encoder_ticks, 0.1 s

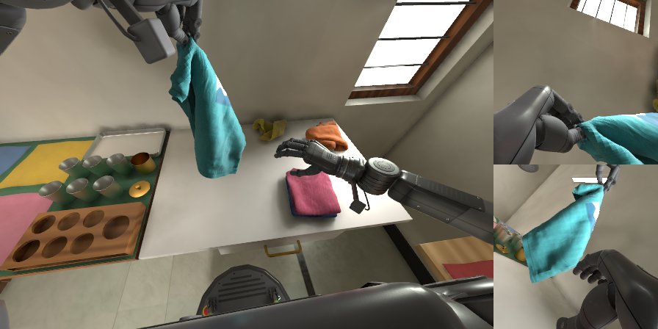R joints 0 78 -17 128 165 -14 -102, 389 -179 1000, 46 58 -67, 34 58 74, 70, tips 15 4 124, 21 89 126, 4 89 125, -12 89 122, -27 88 110. L joints 107 33 -59 116 58 -80 23, 469 41 1300, 68 4 -73, -51 75 -44, 0, tips 16 -39 125, 23 -53 126, 4 -48 126, -12 -47 121, -28 -49 109. Torso joints 295. Base. Head -8 48. Camera 88 -12 1381, 63 -9 -77, -14 -99 0
2050,2933,1856,3503,3923,1885,891,70,15,4,124,21,89,126,4,89,125,-12,89,122,-27,88,110,3268,2426,1372,3369,2711,1136,2310,0,16,-39,125,23,-53,126,4,-48,126,-12,-47,121,-28,-49,109,295,0,0,2048,1956,2594

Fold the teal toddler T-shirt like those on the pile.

2050,2933,1856,3503,3923,1885,891,69,15,5,124,21,89,126,4,89,125,-12,89,122,-28,92,108,3269,2425,1372,3369,2711,1135,2310,0,21,-84,97,17,-24,111,5,-36,118,-12,-47,121,-28,-49,109,295,0,0,2048,1956,2594
